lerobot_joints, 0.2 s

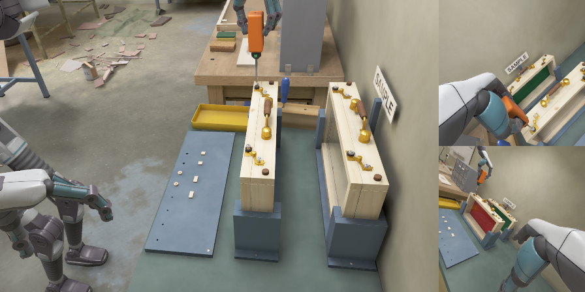R joints 73 99 -54 111 118 -33 -29, 618 -516 347, 25 15 -96, 84 46 29, 119, tips 21 -14 152, 30 130 154, 6 130 155. L joints 117 38 -79 84 71 -73 35, 887 140 441, 0 0 -100, -98 21 0, 34, tips 28 -30 153, 28 -87 154, 6 -84 153. Torso joints 475. Base. Camera 953 -828 783, -16 77 -62, 99 15 -6
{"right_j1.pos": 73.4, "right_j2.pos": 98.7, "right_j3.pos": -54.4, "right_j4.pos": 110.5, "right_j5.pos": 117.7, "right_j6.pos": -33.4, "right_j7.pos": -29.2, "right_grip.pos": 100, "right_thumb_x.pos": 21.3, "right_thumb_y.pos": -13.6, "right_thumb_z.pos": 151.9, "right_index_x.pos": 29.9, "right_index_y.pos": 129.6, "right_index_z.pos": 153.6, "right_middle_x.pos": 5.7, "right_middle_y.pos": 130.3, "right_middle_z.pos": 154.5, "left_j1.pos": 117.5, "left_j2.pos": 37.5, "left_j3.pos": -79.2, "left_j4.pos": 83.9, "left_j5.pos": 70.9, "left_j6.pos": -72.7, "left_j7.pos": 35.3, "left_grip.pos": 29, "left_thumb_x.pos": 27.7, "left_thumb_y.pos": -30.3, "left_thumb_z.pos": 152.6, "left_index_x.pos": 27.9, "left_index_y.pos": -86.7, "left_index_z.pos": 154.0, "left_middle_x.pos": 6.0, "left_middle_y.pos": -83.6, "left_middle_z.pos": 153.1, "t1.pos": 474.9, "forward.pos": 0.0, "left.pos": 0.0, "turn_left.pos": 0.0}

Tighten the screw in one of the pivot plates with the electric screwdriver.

{"right_j1.pos": 73.4, "right_j2.pos": 98.4, "right_j3.pos": -54.2, "right_j4.pos": 110.4, "right_j5.pos": 117.4, "right_j6.pos": -33.7, "right_j7.pos": -28.9, "right_grip.pos": 100, "right_thumb_x.pos": 21.2, "right_thumb_y.pos": -13.5, "right_thumb_z.pos": 151.9, "right_index_x.pos": 30.0, "right_index_y.pos": 129.5, "right_index_z.pos": 153.6, "right_middle_x.pos": 5.7, "right_middle_y.pos": 130.2, "right_middle_z.pos": 154.5, "left_j1.pos": 116.8, "left_j2.pos": 37.5, "left_j3.pos": -79.4, "left_j4.pos": 83.8, "left_j5.pos": 70.9, "left_j6.pos": -72.1, "left_j7.pos": 34.6, "left_grip.pos": 16, "left_thumb_x.pos": 25.6, "left_thumb_y.pos": -66.2, "left_thumb_z.pos": 140.6, "left_index_x.pos": 28.9, "left_index_y.pos": -61.9, "left_index_z.pos": 146.8, "left_middle_x.pos": 6.7, "left_middle_y.pos": -73.6, "left_middle_z.pos": 149.7, "t1.pos": 474.2, "forward.pos": 0.0, "left.pos": -0.1, "turn_left.pos": 0.0}
